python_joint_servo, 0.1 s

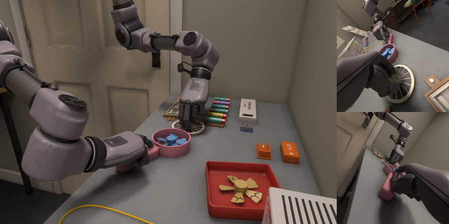R joints 16 -8 60 57 -81 -98, 424 6 7, -3 45 -89, 2 89 45, 0, tips 32 80 92, 26 110 121, 5 41 64, -11 38 58, -27 36 54. L joints -4 14 96 49 -79 -72, 382 252 25, 0 0 -100, -34 94 0, 24, tips 14 -26 124, 22 -65 125, 5 -64 125, -11 -40 61, -27 -38 55. Torso joints 607. Base. Camera 807 -284 343, -64 67 -38, 73 69 0
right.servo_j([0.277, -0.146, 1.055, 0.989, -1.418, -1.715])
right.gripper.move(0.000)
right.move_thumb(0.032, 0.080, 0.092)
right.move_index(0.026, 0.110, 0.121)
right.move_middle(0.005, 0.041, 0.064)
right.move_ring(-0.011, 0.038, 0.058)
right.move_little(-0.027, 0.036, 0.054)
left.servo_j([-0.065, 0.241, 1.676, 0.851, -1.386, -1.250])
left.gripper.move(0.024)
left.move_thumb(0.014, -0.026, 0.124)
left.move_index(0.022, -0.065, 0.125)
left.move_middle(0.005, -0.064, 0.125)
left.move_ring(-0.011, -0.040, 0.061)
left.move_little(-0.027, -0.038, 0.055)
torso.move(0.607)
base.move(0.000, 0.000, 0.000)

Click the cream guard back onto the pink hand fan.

right.servo_j([0.280, -0.146, 1.030, 0.984, -1.401, -1.735])
right.move_thumb(0.031, 0.068, 0.103)
right.move_index(0.026, 0.108, 0.122)
left.servo_j([-0.074, 0.254, 1.743, 0.856, -1.421, -1.203])
left.gripper.move(0.009)
left.move_thumb(0.018, -0.050, 0.116)
left.move_index(0.021, -0.052, 0.122)
left.move_middle(0.005, -0.052, 0.120)
left.move_ring(-0.011, -0.041, 0.059)
left.move_little(-0.027, -0.038, 0.054)
